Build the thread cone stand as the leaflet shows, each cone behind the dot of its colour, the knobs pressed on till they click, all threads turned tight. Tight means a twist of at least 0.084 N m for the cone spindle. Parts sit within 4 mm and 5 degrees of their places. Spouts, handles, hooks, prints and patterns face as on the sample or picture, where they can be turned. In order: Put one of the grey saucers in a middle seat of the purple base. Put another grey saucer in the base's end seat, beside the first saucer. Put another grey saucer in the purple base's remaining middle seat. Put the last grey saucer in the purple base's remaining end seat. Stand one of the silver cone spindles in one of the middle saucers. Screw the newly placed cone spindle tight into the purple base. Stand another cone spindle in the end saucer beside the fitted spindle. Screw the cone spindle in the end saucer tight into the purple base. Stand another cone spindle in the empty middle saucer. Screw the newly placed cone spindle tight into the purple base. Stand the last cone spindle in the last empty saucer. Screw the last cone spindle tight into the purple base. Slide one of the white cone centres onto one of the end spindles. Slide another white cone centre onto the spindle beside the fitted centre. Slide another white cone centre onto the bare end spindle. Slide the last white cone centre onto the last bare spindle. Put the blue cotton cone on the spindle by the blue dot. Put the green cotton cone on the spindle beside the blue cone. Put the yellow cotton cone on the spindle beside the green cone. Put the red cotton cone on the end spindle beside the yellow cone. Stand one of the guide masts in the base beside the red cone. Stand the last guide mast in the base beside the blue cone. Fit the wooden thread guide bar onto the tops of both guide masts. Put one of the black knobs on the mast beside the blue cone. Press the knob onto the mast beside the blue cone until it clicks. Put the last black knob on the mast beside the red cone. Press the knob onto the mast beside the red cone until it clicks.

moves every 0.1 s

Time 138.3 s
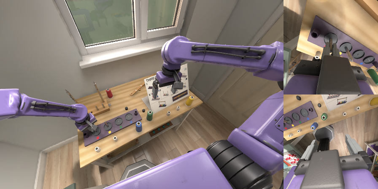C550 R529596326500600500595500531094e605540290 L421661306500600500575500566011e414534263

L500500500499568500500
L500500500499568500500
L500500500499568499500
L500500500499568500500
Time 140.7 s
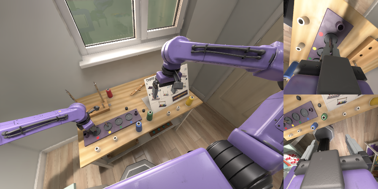C550 R529596326500600500595500531094e605540290 L421661306500600500433500574011e378566247

hold
hold
hold
hold
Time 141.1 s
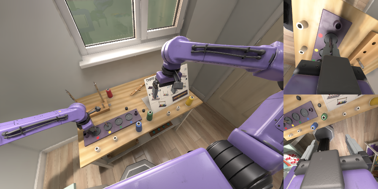C550 R529596326500600500595500531094e605540290 L421661306500600500439500579011e378566246

L500500500500500500511
hold
hold
hold
L500500499500488500500
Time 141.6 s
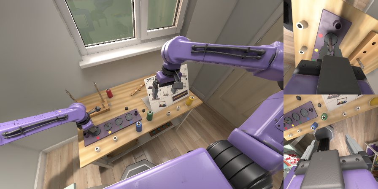C550 R529596326500600500595500531094e605540290 L421661306500600500439500579022e378566246

L500500499500466500500
L500500500500446500500e503493503
L500499500500435500500
L500499500500431500500
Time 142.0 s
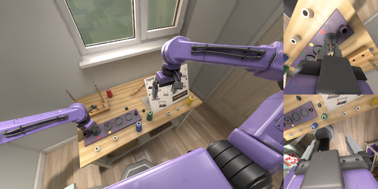C550 R529596326500600500595500531094e605540290 L421661306500600500408500540022e379564247

L500499500500430500500e507485505
L501500500500430500500
L500500500500430500500e508487506
L500500500500430500500
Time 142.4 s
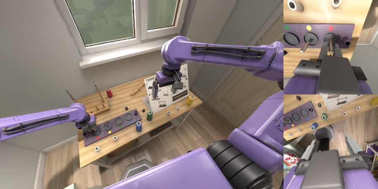C550 R529596326500600500595500531094e605540290 L421661306500600500408500461022e381559249

L500500500500429500500
L500500500500429500500e512483508
L500500500500429500500
L500500500500430500500e512485507
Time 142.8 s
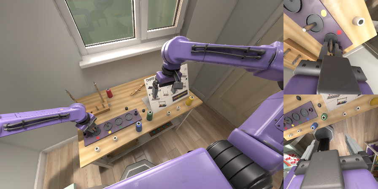C550 R529596326500600500595500531094e605540290 L421661306500600500466500406022e385553252

L500499500500430500500
L500499500500430500500
L499500499500430500500
L500500500500430500500e522480511
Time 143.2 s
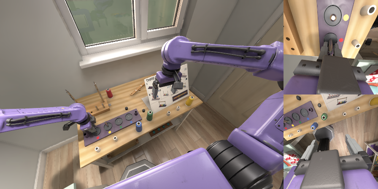C550 R529596326500600500595500531094e605540290 L421661306500600500545500411022e391547255

L500500500500430500500
L500500500500430500500
L499499500500429500500
L500499500500429500500e528484510
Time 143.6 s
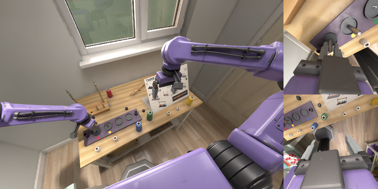C550 R529596326500600500595500531094e605540290 L421662306500600500596500471022e400540259

L500499500500430499500
L500500500500430499500
L499500500500430500500
L500500500500430500500
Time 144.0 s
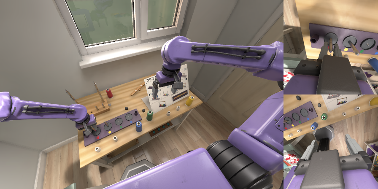C550 R529596326500600500595500531094e605540290 L421661306500600500586500551022e410536262

L500500500500430500500
L500500500500430500500e528494508
L500500500500430500500
L500499501500443500500
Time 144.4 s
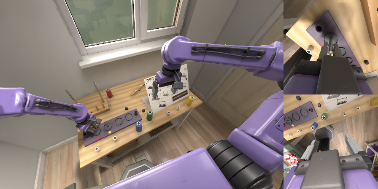C550 R529596326500600500595500531094e605540290 L421661306500600500522500598022e420533265

L500500500500464500500
L500500500
hold
hold
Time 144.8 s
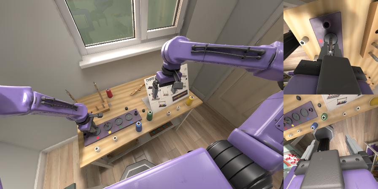C550 R529596326500600500595500531094e605540290 L421661306500600500490500600022e424532266

hold
L500500500500500500478
hold
hold
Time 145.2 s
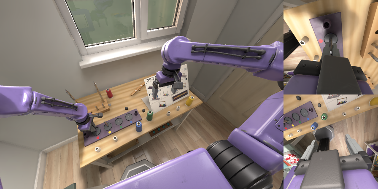C550 R529596326500600500595500531094e605540290 L421661306500600500490500600011e424532266

hold
L500500500500513500500
L500500500500534500500
L500500500500554500500
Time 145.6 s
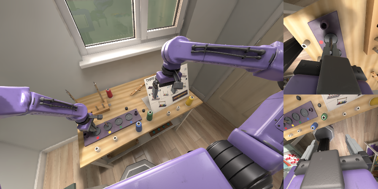C550 R529596326500600500595500531094e605540290 L421661306500600500512500599011e422533266

L500500500500565500500e471505492
L500500500500569500500
L500500500500569500500
L500500500500569500500
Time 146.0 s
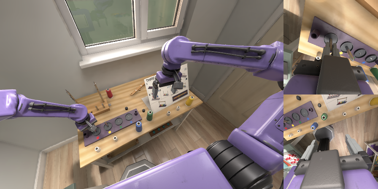C550 R529596326500600500595500531094e605540290 L421661306500600500579500561011e413534263

L500500500500569500500e465513489
L500500500500570500500
L500500500500569500500
L500500500500569500500
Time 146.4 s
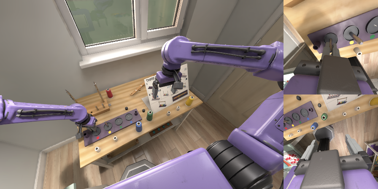C550 R529596326500600500595500531094e605540290 L421661306500600500599500485011e402539260

L500500500499569500500e469520488
L500500500499570500500
L500500500500570500500
L500500500500570500500e476520488
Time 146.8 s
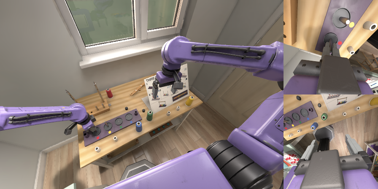C550 R529596326500600500595500531094e605540290 L421661306500600500557500418011e393546256

L500500500500570500500
L500500500500570500500
L500500500500569500500e482521490
L500500500500569500500
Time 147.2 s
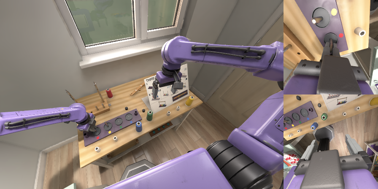C550 R529596326500600500595500531094e605540290 L421661306500600500480500402011e386552253

L500500500500569500500
L500500500500570500500
L500500500500570500500e489518493
L500500500500570500500
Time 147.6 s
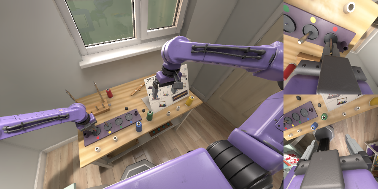C550 R529596326500600500595500531094e605540290 L421661306500600500415500447011e382558250

L500500500500570500500
L500500500500570500500e492515494
L500500500500570500500
L500500500500570500500
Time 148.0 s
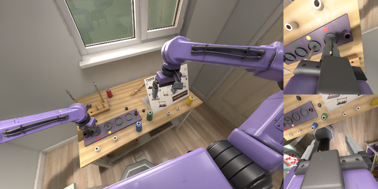C550 R529596326500600500595500531094e605540290 L421662306500600500403500524011e379563248

L500500500500570500500e495513496
L500500500500559500500
L500500500500537500500
hold
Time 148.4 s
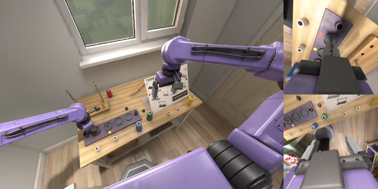C550 R529596326500600500595500531094e605540290 L421662306500600500432500573011e378566247

L500500500500506500500
hold
hold
L500500500500501500511
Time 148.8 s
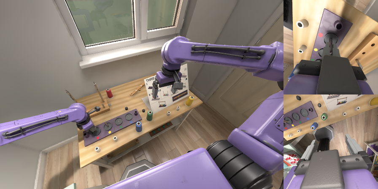C550 R529596326500600500595500531094e605540290 L421662306500600500436500576014e377567246

hold
hold
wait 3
Le497508497
Le493519492
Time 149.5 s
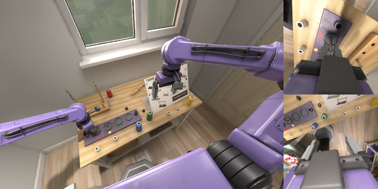C550 R529596326500600500595500531094e605540290 L421661306500600500436500577022e377567246

Le492528491
L500500499e491532488
Le494533490
Re501501500 Le495532489
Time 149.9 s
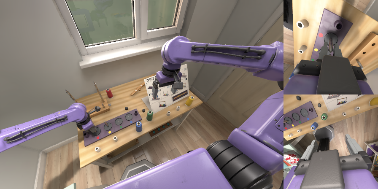C550 R529596326500600500595500531094e605540290 L421661306500600500436500577022e375576243

Le496534489
Le497533489
hold
hold
